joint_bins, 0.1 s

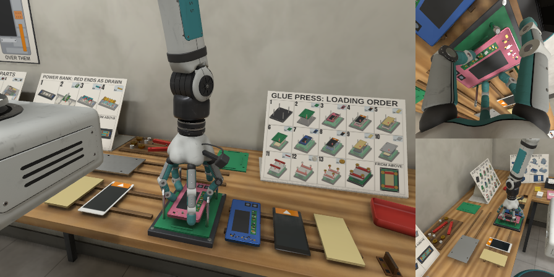R joints 28 30 134 0 15 -118, 378 -165 59, 0 0 -100, 0 100 0, 64, tips 0 -40 146, 90 -30 145, 22 33 146, -22 33 146, -90 -29 145. Torso joints 737. Base. Camera -93 -298 361, 93 19 -32, 22 -98 4

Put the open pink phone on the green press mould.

128 131 127 128 126 128 79 128 128 128 128 128 128 128 128 128 128 128 128 128 128 128 128 128 128 128
